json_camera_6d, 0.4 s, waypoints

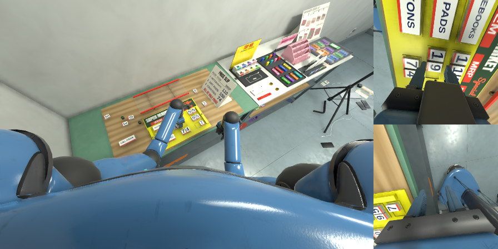R 226 68 836, 0 44 90, 49 78 -39, 47. L -55 -7 893, 0 44 90, -45 -80 40, 47. Base. Camera 1667, 0 -44 -90
{"right": {"position": [0.226, 0.068, 0.836], "rotation": [0.874, -0.435, 0.215, 0.485, 0.784, -0.387], "gripper": 0.047}, "left": {"position": [-0.055, -0.007, 0.893], "rotation": [-0.891, 0.407, -0.201, -0.453, -0.799, 0.396], "gripper": 0.047}, "base": [0.000, 0.000, 0.000]}

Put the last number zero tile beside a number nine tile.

{"right": {"position": [0.226, 0.068, 0.835], "rotation": [0.874, -0.436, 0.214, 0.486, 0.784, -0.386], "gripper": 0.047}, "left": {"position": [-0.139, -0.027, 0.887], "rotation": [-0.996, 0.083, -0.038, -0.091, -0.893, 0.441], "gripper": 0.054}, "base": [0.000, 0.000, 0.000]}
